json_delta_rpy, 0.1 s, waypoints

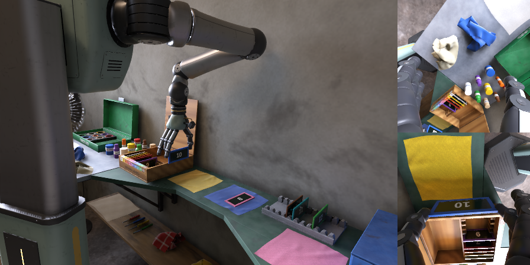R 363 -186 140, 1 0 -100, -90 43 0, 103, tips 0 -63 145, 23 79 145, 0 57 147, -23 80 144. L 368 372 303, -1 0 -100, 97 25 -1, 126, tips 0 76 145, 23 -74 147, 0 -74 147, -23 -74 147. Base. Camera -543 -585 454, 92 32 -24, 33 -94 2

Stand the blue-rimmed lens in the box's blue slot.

{"right": {"position": {"x": 3.2, "y": 21.7, "z": 0.5}, "rotation": {"roll": -0.5, "pitch": 0.2, "yaw": 0.2}, "grip": 0.70, "thumb": {"thumb_x": 0.0, "thumb_y": 9.6, "thumb_z": 1.6}, "index": {"index_x": 0.0, "index_y": 0.3, "index_z": 0.0}, "middle": {"middle_x": 0.0, "middle_y": -14.5, "middle_z": 0.6}, "ring": {"ring_x": 0.0, "ring_y": -0.3, "ring_z": 0.2}}, "left": {"position": {"x": -0.4, "y": -0.9, "z": 0.5}, "rotation": {"roll": 0.2, "pitch": 0.1, "yaw": -0.1}}, "base": {"forward": 0.4, "left": -0.8, "turn_left": 0.0}}
